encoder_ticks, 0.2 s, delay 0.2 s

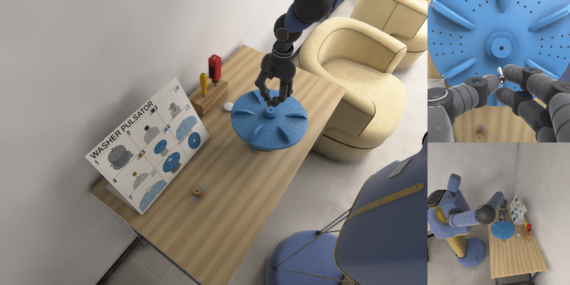R joints 137 35 -120 129 -64 27 1, 575 -139 255, 1 2 -100, -100 0 -1, 0, tips 0 -11 176, 15 14 178, -15 8 177. Torso joints 604. Base. Camera 334 503 940, 34 -45 -82, -80 -60 0
3602,2443,679,3521,1316,2359,2064,0,0,-11,176,15,14,178,-15,8,177,604,0,0,2048

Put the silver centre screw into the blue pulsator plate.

3592,2462,657,3537,1313,2330,2031,0,0,-9,175,15,10,177,-15,7,177,604,0,0,2048
